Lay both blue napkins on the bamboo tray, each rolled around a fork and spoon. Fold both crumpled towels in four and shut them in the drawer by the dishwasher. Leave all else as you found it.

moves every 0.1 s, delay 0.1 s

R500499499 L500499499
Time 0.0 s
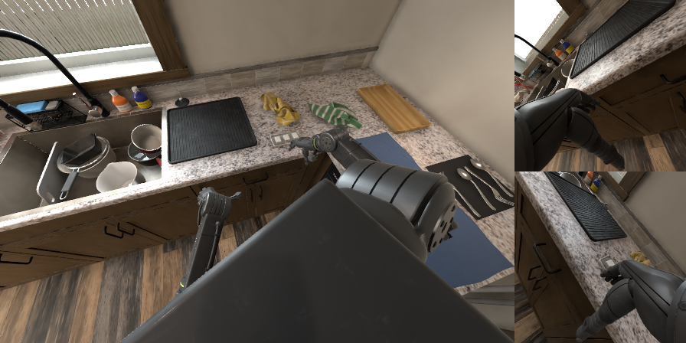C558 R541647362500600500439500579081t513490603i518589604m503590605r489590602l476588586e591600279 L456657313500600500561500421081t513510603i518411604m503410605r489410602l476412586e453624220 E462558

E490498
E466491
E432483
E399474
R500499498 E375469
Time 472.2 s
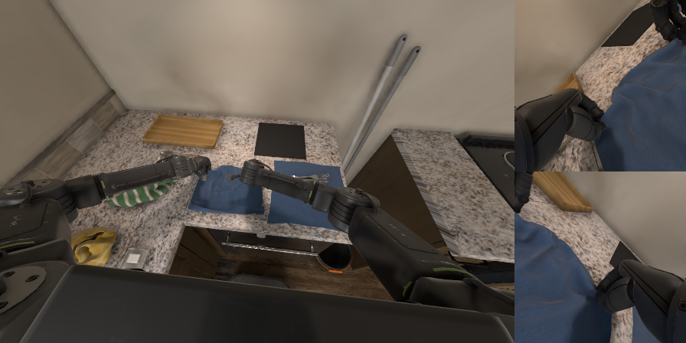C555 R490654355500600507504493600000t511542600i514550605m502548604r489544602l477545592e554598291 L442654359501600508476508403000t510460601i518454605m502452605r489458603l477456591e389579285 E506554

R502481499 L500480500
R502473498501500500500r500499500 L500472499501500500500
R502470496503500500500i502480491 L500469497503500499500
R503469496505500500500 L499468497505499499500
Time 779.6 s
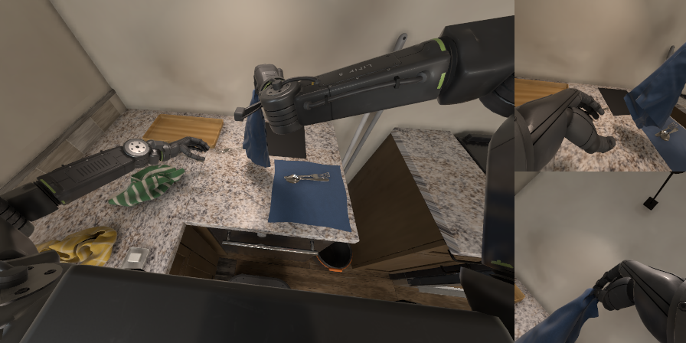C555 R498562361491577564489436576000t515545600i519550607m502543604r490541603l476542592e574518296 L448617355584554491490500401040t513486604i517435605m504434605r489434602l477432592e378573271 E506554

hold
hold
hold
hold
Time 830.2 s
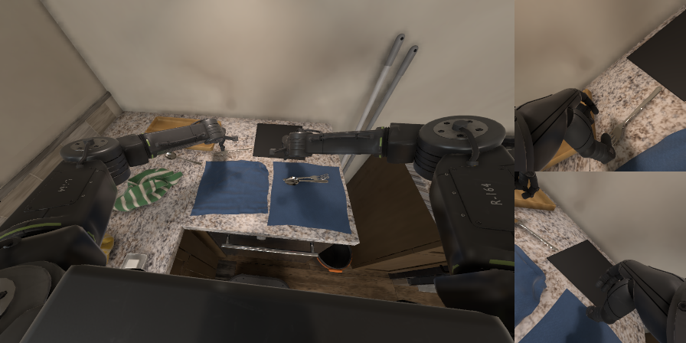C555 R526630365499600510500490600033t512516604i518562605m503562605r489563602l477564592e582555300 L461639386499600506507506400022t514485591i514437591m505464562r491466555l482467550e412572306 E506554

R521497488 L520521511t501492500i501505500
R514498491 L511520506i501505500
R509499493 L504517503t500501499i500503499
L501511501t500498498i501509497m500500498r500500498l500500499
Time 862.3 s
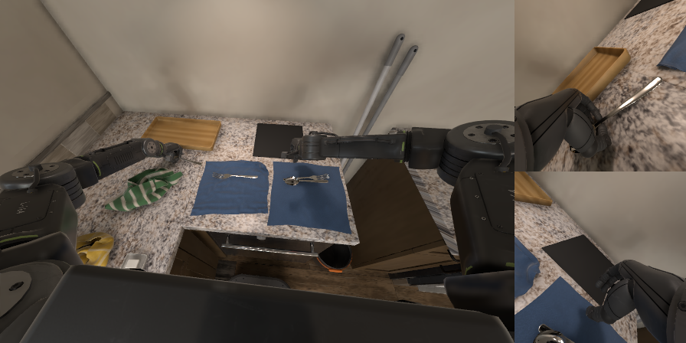C555 R533630361499600509500491600033t512516604i518562605m503562605r489563602l477564592e590554295 L405655379500600502474502403003t514472590i515451591m505464562r492466555l482467549e392575291 E506554

Lt500496500i501505500
Lt500496500i501505499
Lt500499499i500503498l500500499
Lt501497497i501504496m500500498r500500497l500500498
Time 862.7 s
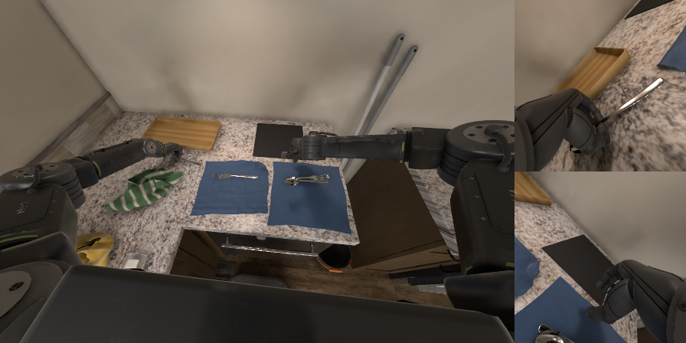C555 R533630361499600509500491600033t512516604i518562605m503562605r489563602l477564592e590554295 L405655379500600502474502403000t514469591i516454593m506464562r492466556l482467550e392575291 E506554

Li501504497m500500497
Lt501495498i501505498l501500498
Lm500500497r499500498l501500498
hold
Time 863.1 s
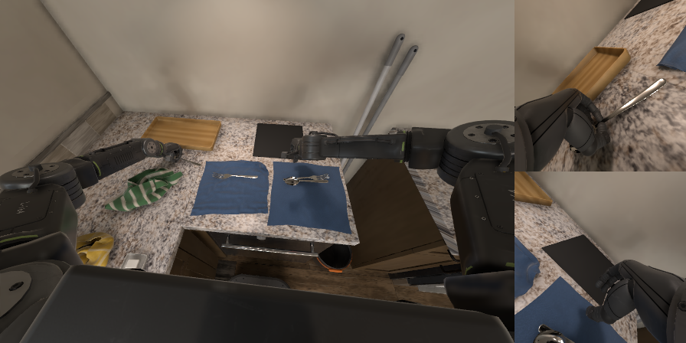C555 R533630361499600509500491600033t512516604i518562605m503562605r489563602l477564592e590554295 L405655379500600502474502403000t515469590i516455592m506464560r492466553l482467548e392575291 E506554

Lm500500497r500500498l500500498
hold
Lm500500497r500500498l500500498
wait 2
L501497498
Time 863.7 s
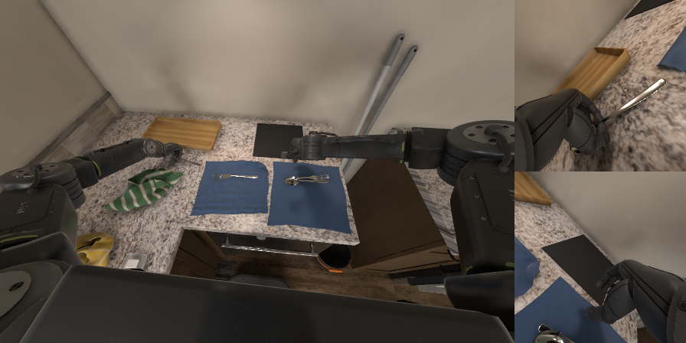C555 R533630361499600509500491600033t512516604i518562605m503562605r489563602l477564592e590554295 L405655379500600502474502403000t515469590i516455592m506464555r492466550l482467545e392575291 E506554

L501495498m500499499r500499499l500499499
L502493498501500499500
L503491498e498493501
L503491498
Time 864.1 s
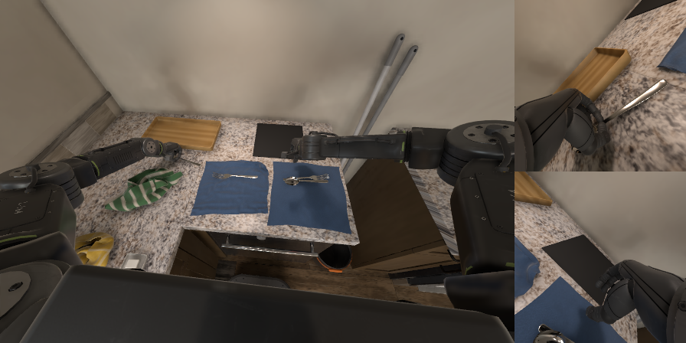C555 R533630361499600509500491600033t512516604i518562605m503562605r489563602l477564592e590554295 L405654378501600502474502403000t515468591i516456592m506463554r492465549l482466544e392574290 E506554

L502490498
L502492498
L502493498
hold
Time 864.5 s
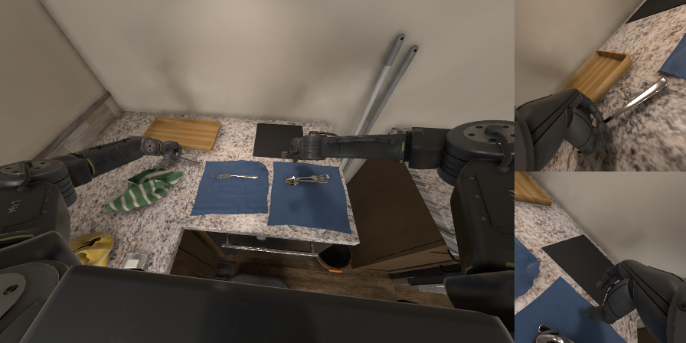C555 R533630361500600509500491600033t512516604i518562605m503562605r489563602l477564592e590554295 L405651378501600503474503403000t515469591i516456592m506463554r492465549l482466544e390571290 E506554

hold
hold
L502500499
L502503498
L502506498
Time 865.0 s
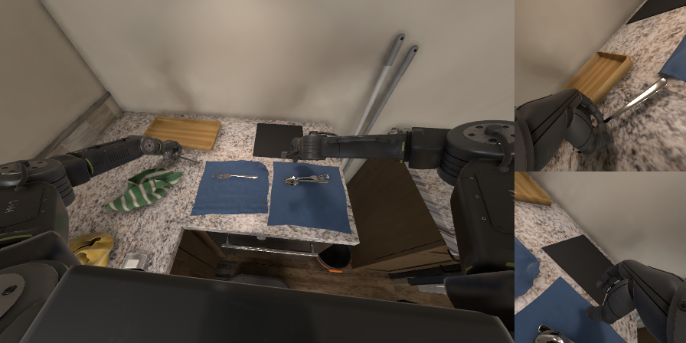C555 R533630361500600509500491600033t512516604i518562605m503562605r489563602l477564592e590554295 L406651378501600503474503403000t515469591i516456592m506463554r492465549l482466544e390571290 E506554

L501507498500501501500i500503499r500499499
L501505499t500499500i500501500r500499500
L501503499t500501500i500499500r500501500
Lt500502500r500501500
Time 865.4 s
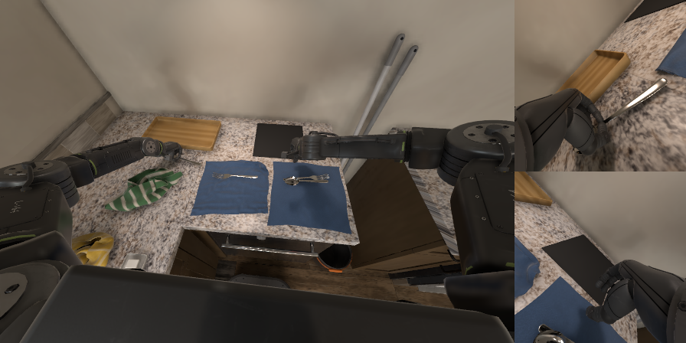C555 R533630361500600509500491600033t512516604i518562605m503562605r489563602l477564592e590554295 L406653378501600503474503404000t515469591i516456592m506463554r492465548l482466544e391573290 E506554

Lt500502500i500498500
Lt500503500i500497500
Lt500504500i499493500m500501503r500500503l500500501
Lt500502500m500500505l500500503
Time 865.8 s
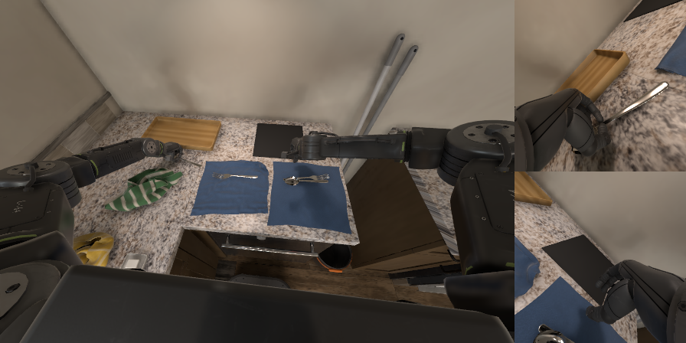C555 R533630361499600509500491600033t512516604i518562605m503562605r489563602l477564592e590554295 L406654378501600503473503404000t515471591i516454592m506463554r492466548l482466544e391573291 E506554

Lm500501506r500501503l500501502
Lm500500505r500501503l501502503
L501499498t500501500l501501503
L501500498m499500502
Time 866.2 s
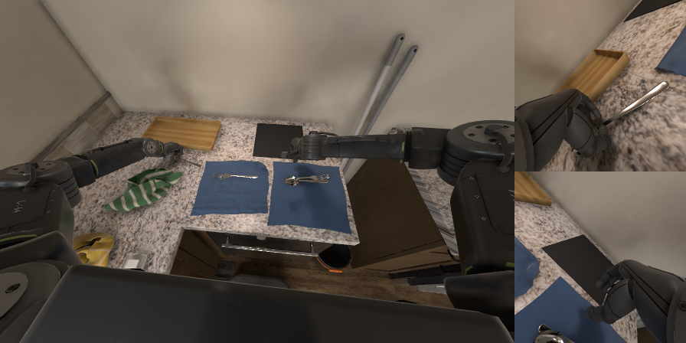C555 R533630361499600509500491600033t512516604i518562605m503562605r489563602l477564592e590554295 L406654378501600503473503404005t515473591i515448592m506464560r492467552l482467547e391573291 E506554

L501501498r500500502
L501502499l500500501
L501503499l500500501
hold
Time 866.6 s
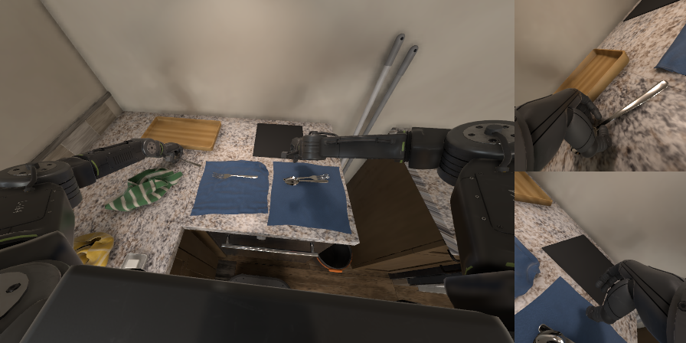C555 R533630361499600509500491600033t512516604i518562605m503562605r489563602l477564592e590554295 L406654378501600503473503404005t515474591i515448592m505464562r492467555l482467549e392574291 E506554

hold
hold
hold
Lt500499499i500501499
Lt500496498i500504498m500500499r500499499l500500499
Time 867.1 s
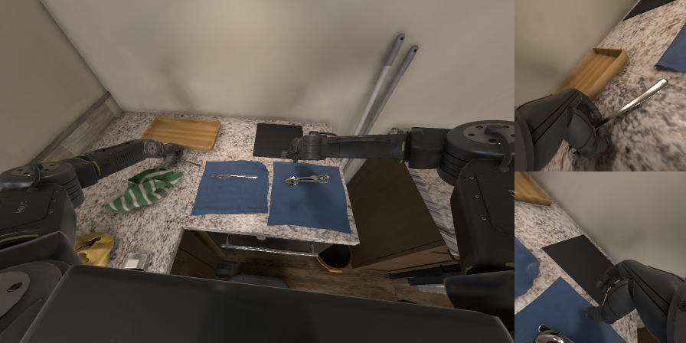C555 R533630361499600509500491600033t512516604i518562605m503562605r489563602l477564592e590554295 L406655378501600503473503404006t515474591i515448592m505464562r492467555l482467550e392574291 E506554

Lt500498500i500502500m500500501r500499501l500500501
Lt500499500i500501500m500500501l500499500
Lt500497499i500503499m500499499r500500499l500499499
Lt500501500i500501500m500499500r499500500l501500500
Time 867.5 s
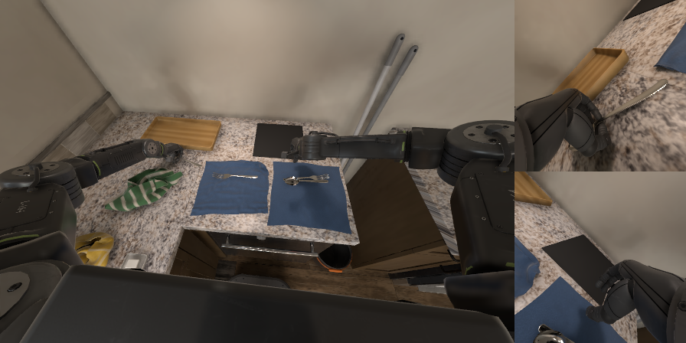C555 R533630361499600509500491600033t512516604i518562605m503562605r489563602l477564592e590554295 L406655378501600503473503404002t515472590i515450591m505464562r492466556l482467550e392574291 E506554

Lt500499499i500503499r500500499l500501500
Lt500500501i500500501r500500501
Lt500498500i500501500
Lt500499501i500501501m500500501
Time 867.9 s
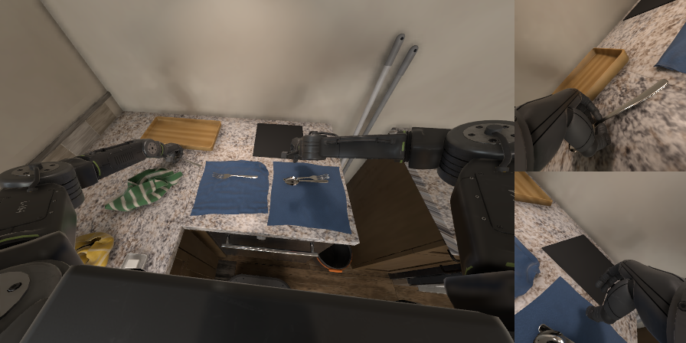C555 R533630361499600509500491600033t512516604i518562605m503562605r489563602l477564592e590554295 L406655378501600503473503404001t515471590i515451591m505463562r492466555l482468550e392574291 E506554

Lt500496500i501504500
Li501505500
Lt500498500i500503500
Lt500499499i500502498m500500499
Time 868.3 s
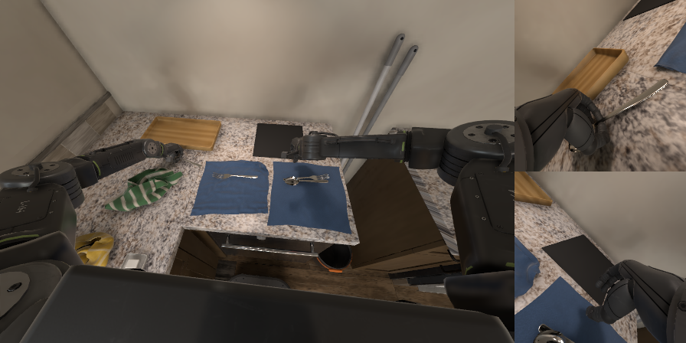C555 R533630361499600509500491600033t512516604i518562605m503562605r489563602l477564592e590554295 L406655378501600503473503404000t515468591i516453592m505463562r492466555l482468550e392574291 E506554

Lt501497498i501503497m500500497r500500497l501499498
Li501503497
Lt501495498i501504498m500500497
Li500504499m500500497r500500498l500500498
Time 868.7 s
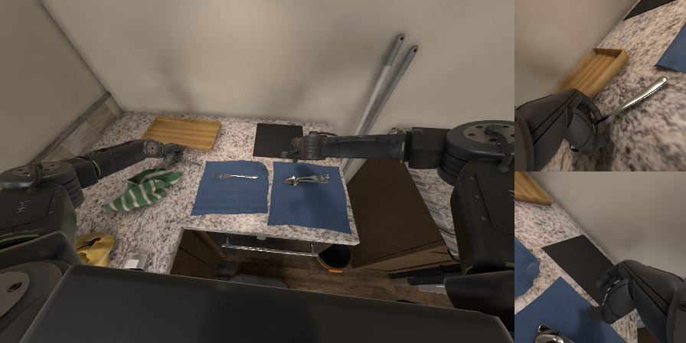C555 R533630361499600509500491600033t512516604i518562605m503562605r489563602l477564592e590554295 L406655378501600503473503404000t515468590i516454591m505463560r492466553l483467548e392574291 E506554

Lt500497499i500503499r500500498
Lm500500497r500500498l500500498
Lt500498499i500503499r500500498l500500498
Lm500500498r500500498
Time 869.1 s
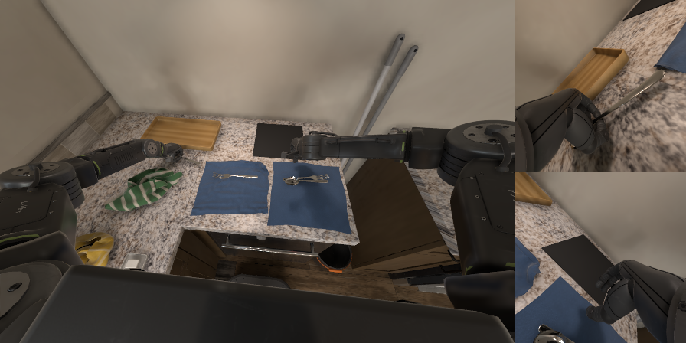C555 R533630361499600509500491600033t512516604i518562605m503562605r489563602l477564592e590554295 L406655378501600503473503404000t515466589i516456591m505463556r492466551l482467546e392574291 E506554

Lm500499498r500499498l500499499
Lt500497499l500499499
hold
Lr499499499
